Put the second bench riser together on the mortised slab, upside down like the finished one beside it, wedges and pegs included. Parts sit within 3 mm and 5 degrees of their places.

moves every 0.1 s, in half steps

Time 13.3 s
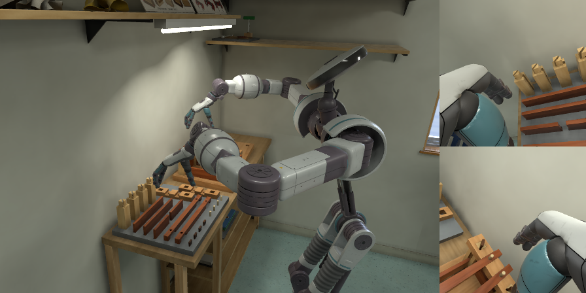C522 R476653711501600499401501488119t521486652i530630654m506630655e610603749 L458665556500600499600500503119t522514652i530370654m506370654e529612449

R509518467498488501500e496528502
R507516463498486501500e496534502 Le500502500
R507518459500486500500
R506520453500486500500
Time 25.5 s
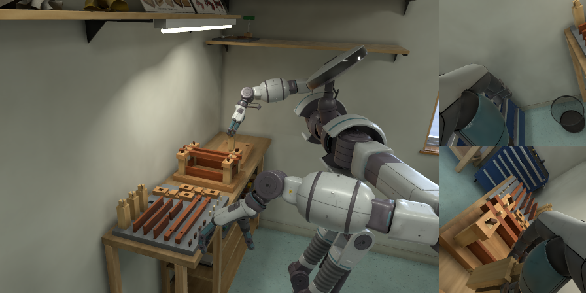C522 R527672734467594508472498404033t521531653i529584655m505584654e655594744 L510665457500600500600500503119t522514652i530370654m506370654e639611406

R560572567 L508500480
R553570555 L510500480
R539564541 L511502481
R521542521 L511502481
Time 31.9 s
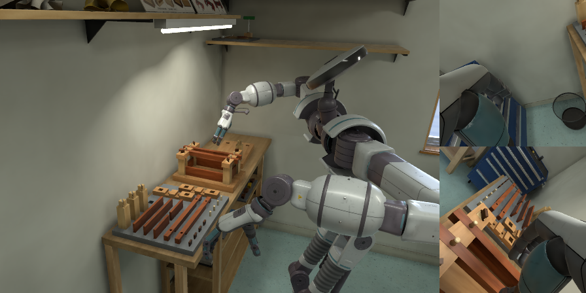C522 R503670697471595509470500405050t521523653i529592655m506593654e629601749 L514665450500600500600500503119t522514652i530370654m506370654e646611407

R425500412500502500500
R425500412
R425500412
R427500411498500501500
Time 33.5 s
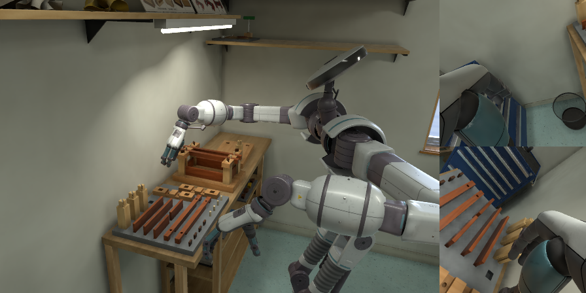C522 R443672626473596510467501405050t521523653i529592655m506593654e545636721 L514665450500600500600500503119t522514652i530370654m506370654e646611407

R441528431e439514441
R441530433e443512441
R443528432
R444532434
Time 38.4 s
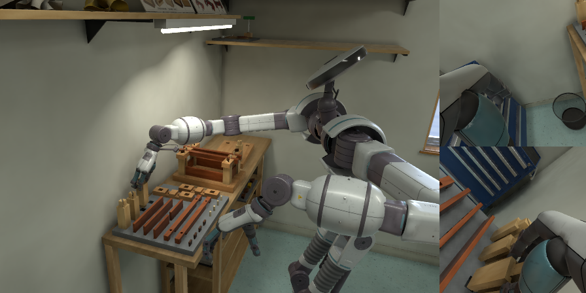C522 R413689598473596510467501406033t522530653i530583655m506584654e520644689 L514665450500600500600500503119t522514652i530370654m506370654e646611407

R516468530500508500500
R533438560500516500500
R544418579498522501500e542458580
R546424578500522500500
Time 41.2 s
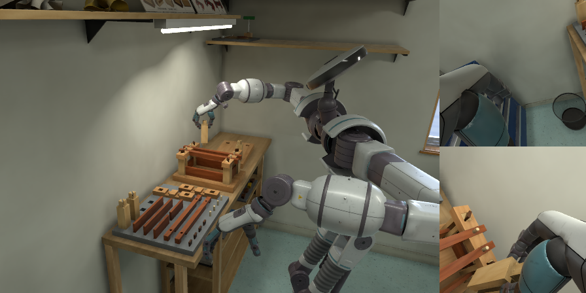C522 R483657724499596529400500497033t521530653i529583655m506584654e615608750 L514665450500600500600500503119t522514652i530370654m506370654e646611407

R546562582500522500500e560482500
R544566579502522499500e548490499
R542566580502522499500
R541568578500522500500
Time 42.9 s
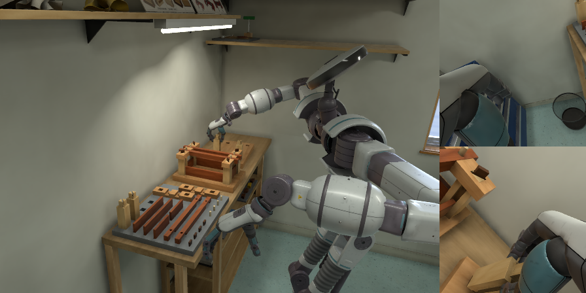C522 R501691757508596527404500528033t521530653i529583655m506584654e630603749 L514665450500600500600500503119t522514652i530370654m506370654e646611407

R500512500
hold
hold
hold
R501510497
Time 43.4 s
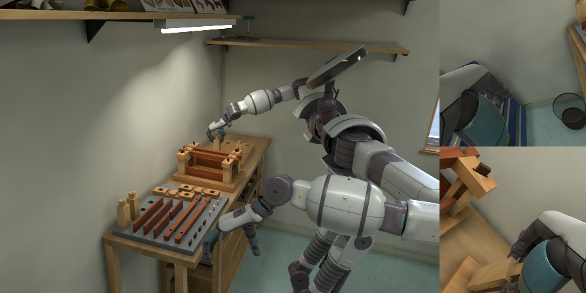C522 R501692757508596528404500528033t521530653i529583655m506584654e630603749 L514665450500600500600500503119t522514652i530370654m506370654e646611407

R502520499
R500524500
R500518500t501508499i500494499m500498500
R500506500t500503500i500498500m500499500
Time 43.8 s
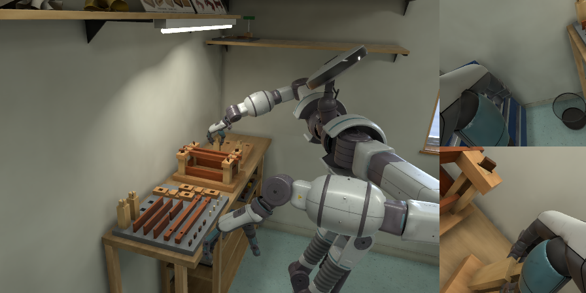C522 R501696757508596528404500528033t521530653i529583655m506584654e629603750 L514665450500600500600500503119t522514652i530370654m506370654e646611407

R502498499t500499500i500501500m500501500
hold
Rt500499500i500501500m500501500
Ri500501500m500501500
Rt501497500i500503500m500503500
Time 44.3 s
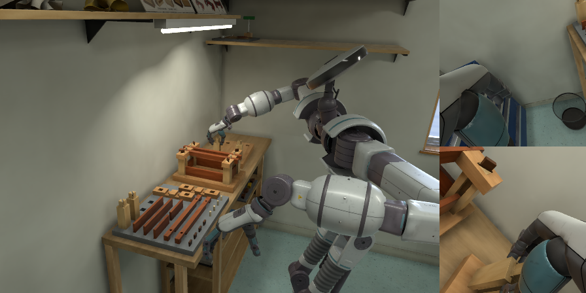C522 R501696757508596527404500528037t521528653i529585655m506585654e629603750 L514665450500600500600500503119t522514652i530370654m506370654e646611407

Rt501493500i500509500m500507500
Rt500494500i500508500
Rt500497500i500505500m500505500
hold
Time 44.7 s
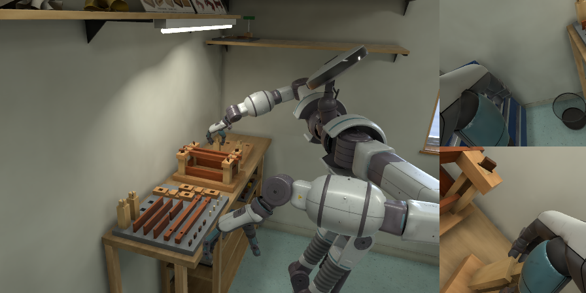C522 R501696757508596527404500528050t521522653i530594655m506592654e629603750 L514665450500600500600500503119t522514652i530370654m506370654e646611407

hold
hold
R500498500
hold
R498488496
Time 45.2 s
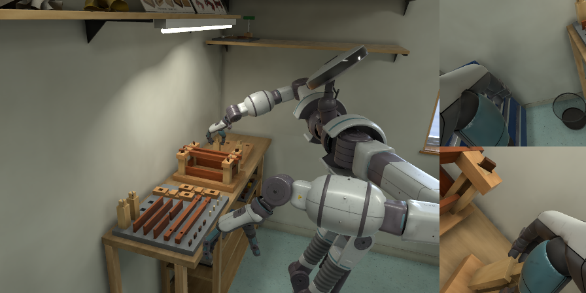C522 R501695757508596527404500528051t521522653i530594655m506593654e629603750 L514665450500600500600500503119t522514652i530370654m506370654e646611407

R497462488
R491438476500498500500t500501500i500499499e511502499
R483432459500494500500
R473444442500490500500i500499500
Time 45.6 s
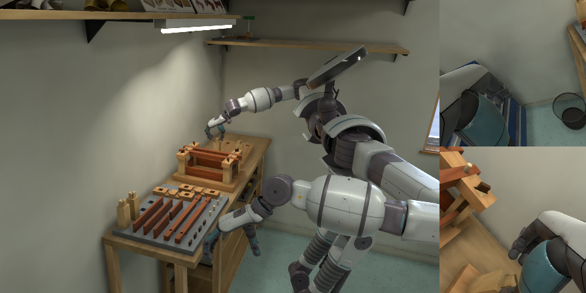C522 R499684751507596528403500526050t521523653i530593654m506593654e630603749 L514665450500600500600500503119t522514652i530370654m506370654e646611407

R460462420500482500500
R450478404500476500500
R447484397500474500500
R448484399500476500500
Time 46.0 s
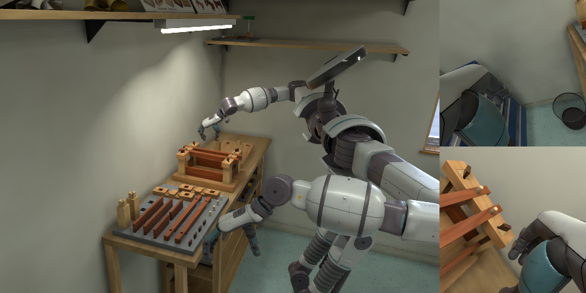C522 R489679731502596529400500509050t522523653i530592655m506593654e622607750 L514665450500600500600500503119t522514652i530370654m506370654e646611407

R448482399500476500500
R448484399500474500500
R447486397500474500500
R448490399500474500500
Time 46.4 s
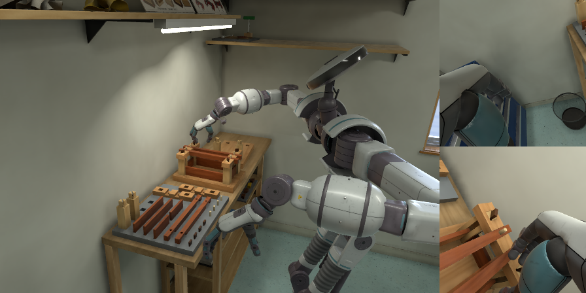C522 R478675710497596529400500492049t522523653i530592655m506593654e609613750 L514665450500600500600500503119t522514652i530370654m506370654e646611407

R447492397500474500500
R449496398500474500500
R449496396500474500500e422526484
R449498396500474500500
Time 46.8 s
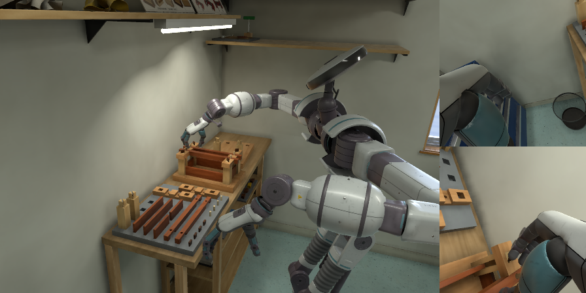C522 R467674689492595529404500473049t522523653i530592655m506593654e593619747 L514665450500600500600500503119t522514652i530370654m506370654e646611407

R447496397500474500500
R448500399498474501500
R448500399498474501500
R449500398500474500500e416520462
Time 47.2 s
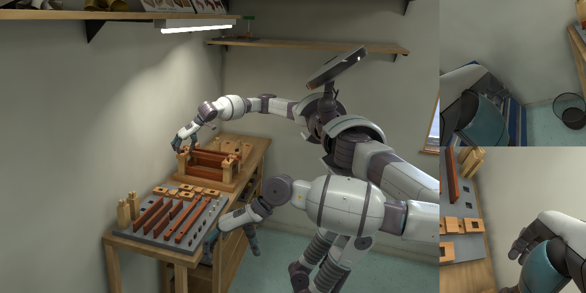C522 R456674668487596527410500456049t522523653i530592655m506593654e575625741 L514665450500600500600500503119t522514652i530370654m506370654e646611407

R449500396500474500500
R447500397500474500500
R448502399498476501500
R448500399498476501500
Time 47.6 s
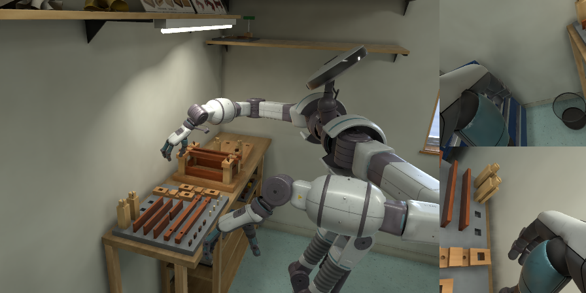C522 R445674646483596524420501440049t522523653i530592655m506593654e557629731 L514665450500600500600500503119t522514652i530370654m506370654e646611407

R449500398498474501500e422512444
R449502398500474500500e423508441
R451504401501476502500e429510439
R453508405499476503500e434514436
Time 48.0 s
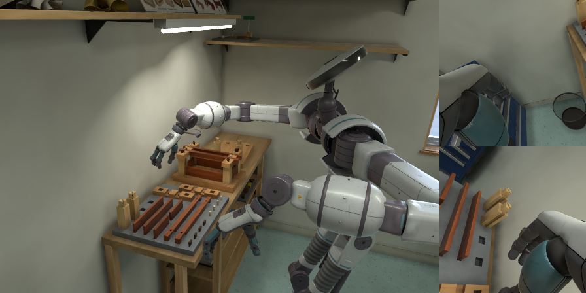C522 R436675628480596521430501428049t522523653i530592655m506593654e541632718 L514665450500600500600500503119t522514652i530370654m506370654e646611407

R453510410498476501500e440512438
R454516413498478501500e441512437
R458520416500480500500
R459516418501480502500
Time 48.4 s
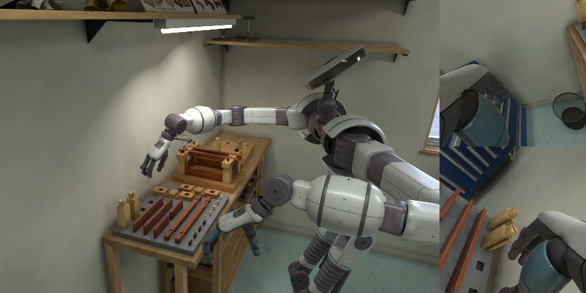C522 R425678607477596517444501417049t522523653i530592655m506593654e529634705 L514665450500600500600500503119t522514652i530370654m506370654e646611407

R457516419499480503500
R459520418498480501500
R460520420498480501500
R460520420500480500500e458506425
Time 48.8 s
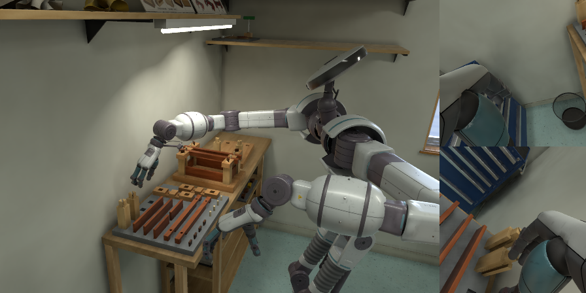C522 R417682590474596513457501410049t522523653i530592655m506593654e519637690 L514665450500600500600500503119t522514652i530370654m506370654e646611407

R458520420501480502500e460504420
R465516430499482503500e468504429
R481508460e483504459
R495504489
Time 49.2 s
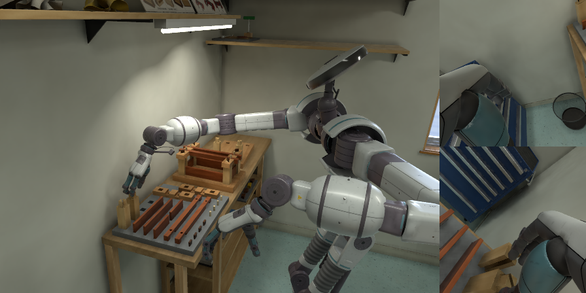C522 R411685578473596511466501406049t522523653i530592655m506593654e513638676 L514666450500600500600500503119t522514652i530370654m506370654e646611407

hold
hold
hold
R492526502500498500500
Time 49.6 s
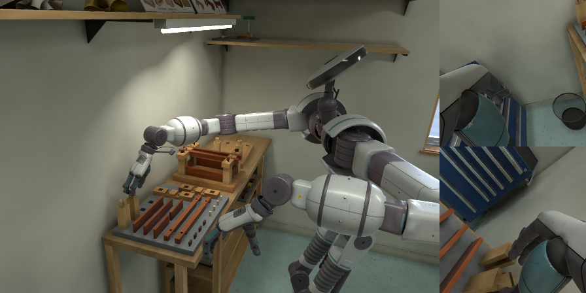C522 R411684579472596510466500406049t522523653i530592655m506593654e513638676 L514665451500600500600500503119t522514652i530370654m506370654e646611407

R483548506t500502500i500498500m500499500
R480564509t500505500i500494500m500495500
R480556509500500500500
R489538505t500504500i500494500m500495500
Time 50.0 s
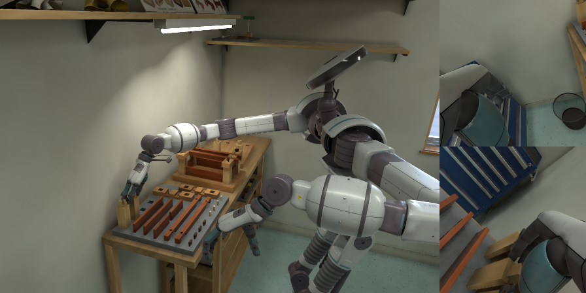C522 R407695580473596510467500406042t522527653i529588655m506589654e513643673 L514665450500600500600500503119t522514652i530370654m506370654e646611407

R496518502t500504500i500499500m500495500
Rt500504500i500501500m500496500
Rt499500500i500498500m500501500
Rt500510498i500490498m500498499
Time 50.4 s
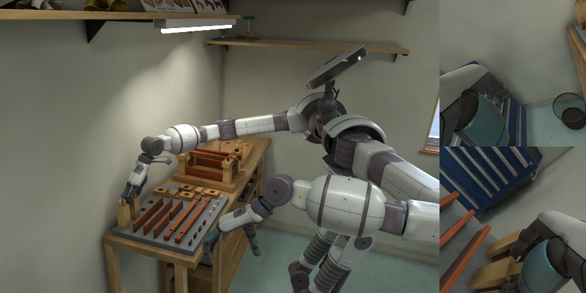C522 R407697581473596510467500406037t521529653i529586655m506586654e513645673 L514665450500600500600500503119t522514652i530370654m506370654e646611407

Rt502521495i500483496m500494498
Rt503526492i500482495m500491497
Rt503522494i500485496m500493498
Rt502520495i500484496m500493498
R500496500t502518496i500485497
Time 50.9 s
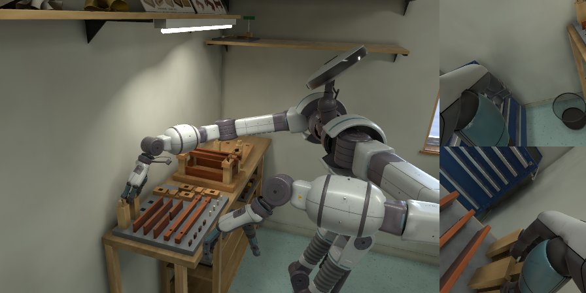C522 R407698581473596510467500406032t522532653i530584655m506585654e513645673 L514665450500600500600500503119t522514652i530370654m506370654e646611407

R500482500t501516496i499487497m500494499
R500468500t501513497i499489497m500496499
R500456500t501510498i500492498m500498500e494474505
R500460500t501507498i500494498
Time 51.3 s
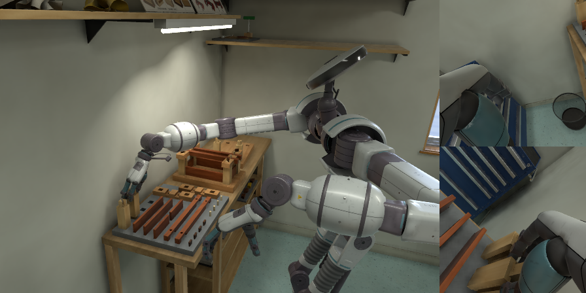C522 R407692581472596510467500406033t522531653i530584655m506584654e513642673 L514665450500600500600500503119t522514652i530370654m506370654e646611407

R500474500t501506499i500495499m500499500
R500490500t500505499
Rt501508499m500498499
Rt501509498i500493498
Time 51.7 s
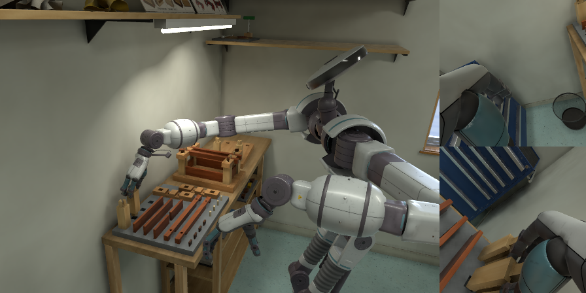C522 R407689581473596510467501406034t522530653i530584655m506584655e512640674 L514665450500600500600500503119t522514652i530370654m506370654e646611407

R504494505500502500500
R525474535500514500500
R547450566500526500500t501510498
R562436588500534500500t501513498i500491498m500497499
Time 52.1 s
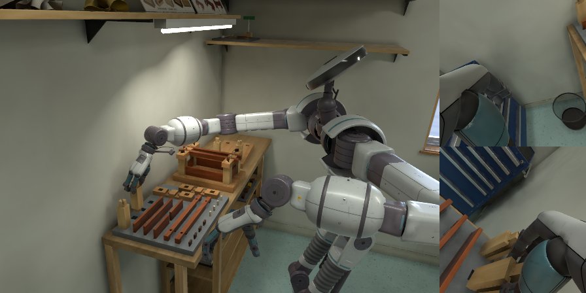C522 R411684587473596513458501409033t522530653i530584655m506584654e516638682 L513666450500600500600500503119t522514652i530370654m506370654e646611407

R567436590500534500500t501514497m500496499
R563440587500534500500e549466590
R560440584499536498500t501512497
R560438584501536497500
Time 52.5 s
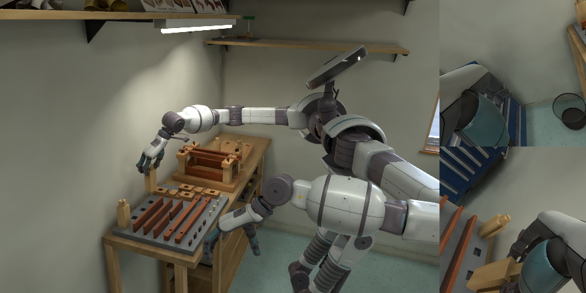C522 R424672606476595519437500422033t522531653i530584655m506584654e526632701 L514665450500600500600500503119t522514652i530370654m506370654e646611407

R563438585501536497500t501510498i499492498m500497499
R563438585502536499500
R562438588502536499500e552464559
R561442591501536497500e554464558
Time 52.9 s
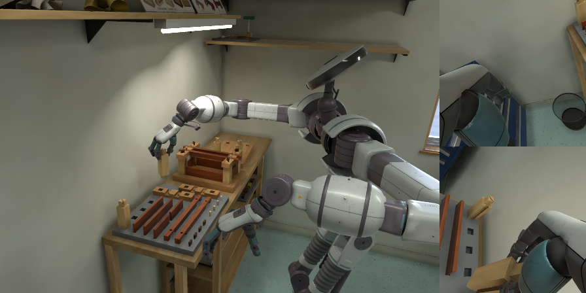C522 R437659624482595524419499441033t522531653i529584655m505584654e537626715 L514665450500600500600500503119t522514652i530370654m506370654e646611407

R562446593501536497500e557468555
R561462597501538497500e561478553
R561468600502540499500e564478551
R560486604501540497500e569484552
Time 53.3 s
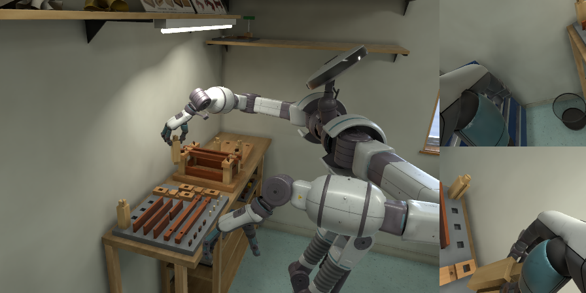C522 R450650644489595528406499465033t522531653i529584655m505584654e550620727 L514665450500600500600500503119t522514652i530370654m506370654e646611407

R558496608501540497500e569488547
R557502610501542497500e572490545
R559502609501542497500e576490544
R559500609502540499500e576488539
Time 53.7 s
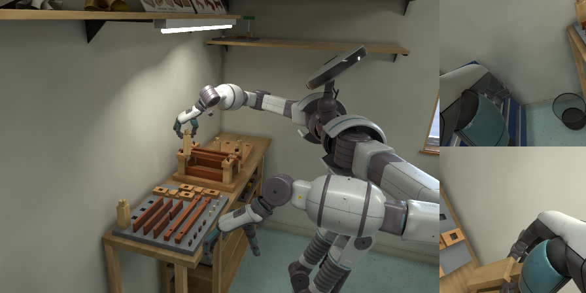C522 R462650666497596529400499493033t522531653i529584655m505584654e565618737 L514665450500600500600500503119t522514652i530370654m506370654e646611407

R559502609502540499500e576488535
R557502610501540497500
R557500610501540497500
R553502612501542497500
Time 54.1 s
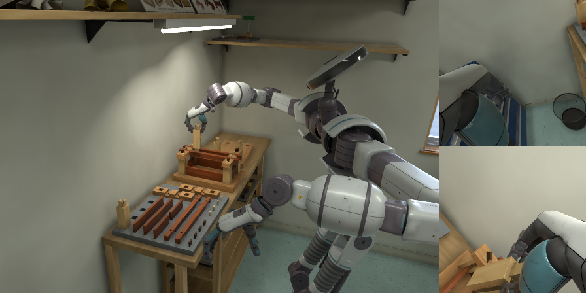C522 R475650689506596529402500521033t522531653i529584655m505584654e582616744 L514665450500600500600500503119t522514652i530370654m506370654e646611407

R551500613502542499500
R548500615502540499500
R546498615502540499500
R544498616502540499500
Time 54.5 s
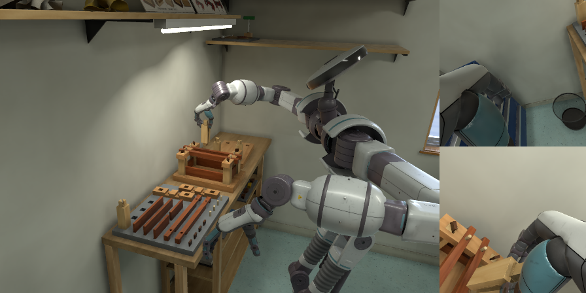C522 R485650712514596526413499549033t522531653i529584655m505584654e596613748 L514665450500600500600500503119t522514652i530370654m506370654e646611407

R542500617502540499500
R542500617502540499500
R542498617501540497500
R542498617502540499500
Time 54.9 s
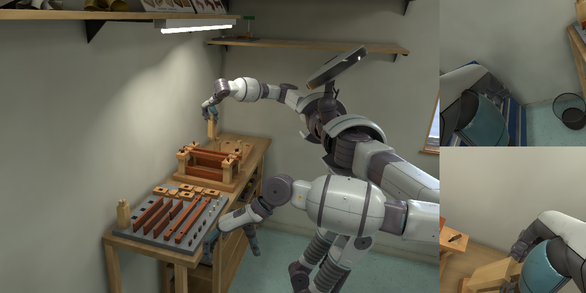C522 R494650736521595521430500572033t522531653i529584655m505584654e607611749 L514665450500600500600500503119t522514652i530370654m506370654e646611407

R542502617502540499500
R542510617502538499500
R540520616502538499500
R534532614502538499500
